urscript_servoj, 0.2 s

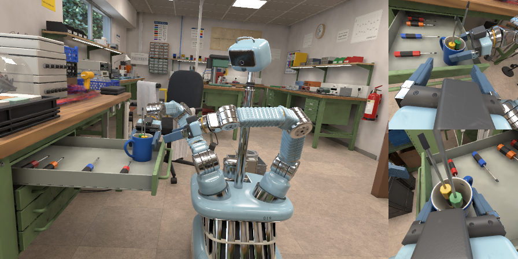R joints -9 -53 -30 128 -30 34 -15, 298 -484 65, 87 -13 -47, -15 -99 0, 81. L joints -33 46 37 74 19 39 -60, 328 -372 112, -25 -88 -41, -96 28 0, 94. Torso joints 157. Camera 1245 -346 344, -97 6 -22, 4 100 8
servoj([-0.1619, -0.9271, -0.5221, 2.2316, -0.5322, 0.5920, -0.2551]) # right
rq_move(36) # right
servoj([-0.5845, 0.8017, 0.6449, 1.2836, 0.3258, 0.6876, -1.0480]) # left
rq_move(0) # left
set_torso([0.157])

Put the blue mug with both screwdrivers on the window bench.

servoj([-0.1596, -0.9184, -0.4949, 2.1954, -0.5194, 0.6229, -0.2499]) # right
rq_move(76) # right
servoj([-0.5386, 0.7497, 0.6599, 1.3660, 0.3428, 0.6404, -1.0583]) # left
